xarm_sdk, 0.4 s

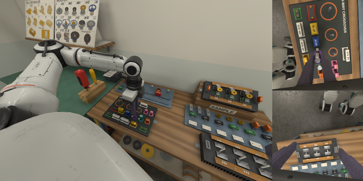R 392 -202 235, 0 0 -100, 0 100 0, 128. L 363 269 68, 0 0 -100, 96 28 0, 20. Base. Head 41 40. Camera 134 56 472, 58 50 -64, 66 -75 0
right.set_servo_cartesian([391.7, -202.0, 234.7, 179.9, 0.0, 179.9])
right.set_gripper_position(850)
left.set_servo_cartesian([363.0, 268.5, 67.8, -179.9, -0.1, 106.4])
left.set_gripper_position(135)
base.move(0.0, 0.0, 0.0)
head.move(41.1, 39.9)

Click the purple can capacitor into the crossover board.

right.set_servo_cartesian([391.6, -202.0, 234.7, 179.9, 0.0, 179.9])
left.set_servo_cartesian([363.3, 267.6, 56.3, -179.9, 0.1, 106.4])
left.set_gripper_position(0)
base.move(0.1, -0.1, 0.0)
